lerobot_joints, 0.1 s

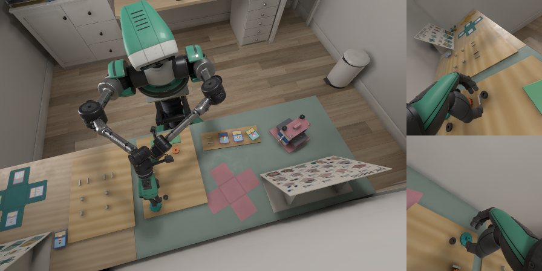R joints 122 23 -99 66 79 -72 51, 703 -110 162, 0 0 -100, 99 -10 0, 38, tips 14 21 125, 24 73 125, 6 74 125, -10 41 65, -22 39 60. L joints 122 8 -108 73 129 -48 -27, 537 -141 82, -1 1 -100, -17 99 1, 38, tips 15 -20 124, 24 -73 125, 6 -74 125, -10 -41 67, -21 -39 60. Torso joints 173. Base. Camera 893 80 1021, -43 7 -90, 23 97 -4
{"right_j1.pos": 121.8, "right_j2.pos": 23.3, "right_j3.pos": -98.7, "right_j4.pos": 65.7, "right_j5.pos": 78.6, "right_j6.pos": -72.0, "right_j7.pos": 50.8, "right_grip.pos": 39, "right_thumb_x.pos": 14.4, "right_thumb_y.pos": 20.8, "right_thumb_z.pos": 124.5, "right_index_x.pos": 23.6, "right_index_y.pos": 73.4, "right_index_z.pos": 125.4, "right_middle_x.pos": 6.0, "right_middle_y.pos": 73.7, "right_middle_z.pos": 125.1, "right_ring_x.pos": -9.5, "right_ring_y.pos": 40.5, "right_ring_z.pos": 65.5, "right_little_x.pos": -21.6, "right_little_y.pos": 38.8, "right_little_z.pos": 59.7, "left_j1.pos": 122.1, "left_j2.pos": 7.9, "left_j3.pos": -108.1, "left_j4.pos": 73.3, "left_j5.pos": 128.9, "left_j6.pos": -48.3, "left_j7.pos": -26.6, "left_grip.pos": 40, "left_thumb_x.pos": 14.8, "left_thumb_y.pos": -20.2, "left_thumb_z.pos": 124.0, "left_index_x.pos": 24.0, "left_index_y.pos": -73.2, "left_index_z.pos": 125.0, "left_middle_x.pos": 6.2, "left_middle_y.pos": -73.7, "left_middle_z.pos": 125.0, "left_ring_x.pos": -9.8, "left_ring_y.pos": -40.5, "left_ring_z.pos": 66.5, "left_little_x.pos": -20.9, "left_little_y.pos": -38.8, "left_little_z.pos": 59.8, "t1.pos": 173.2, "forward.pos": 0.0, "left.pos": 0.0, "turn_left.pos": 0.0}

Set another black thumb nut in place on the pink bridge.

{"right_j1.pos": 121.8, "right_j2.pos": 23.2, "right_j3.pos": -98.7, "right_j4.pos": 65.6, "right_j5.pos": 78.6, "right_j6.pos": -71.9, "right_j7.pos": 50.8, "right_grip.pos": 40, "right_thumb_x.pos": 14.6, "right_thumb_y.pos": 20.6, "right_thumb_z.pos": 124.5, "right_index_x.pos": 23.5, "right_index_y.pos": 73.4, "right_index_z.pos": 125.3, "right_middle_x.pos": 5.9, "right_middle_y.pos": 73.7, "right_middle_z.pos": 125.1, "right_ring_x.pos": -9.5, "right_ring_y.pos": 40.5, "right_ring_z.pos": 65.1, "right_little_x.pos": -21.4, "right_little_y.pos": 38.8, "right_little_z.pos": 59.7, "left_j1.pos": 121.3, "left_j2.pos": 4.3, "left_j3.pos": -108.5, "left_j4.pos": 70.3, "left_j5.pos": 129.2, "left_j6.pos": -47.0, "left_j7.pos": -26.5, "left_grip.pos": 40, "left_thumb_x.pos": 14.6, "left_thumb_y.pos": -20.0, "left_thumb_z.pos": 124.0, "left_index_x.pos": 23.9, "left_index_y.pos": -73.2, "left_index_z.pos": 125.0, "left_middle_x.pos": 6.2, "left_middle_y.pos": -73.7, "left_middle_z.pos": 124.9, "left_ring_x.pos": -9.9, "left_ring_y.pos": -40.6, "left_ring_z.pos": 66.5, "left_little_x.pos": -20.6, "left_little_y.pos": -38.7, "left_little_z.pos": 59.8, "t1.pos": 173.5, "forward.pos": 0.1, "left.pos": -0.1, "turn_left.pos": 0.0}
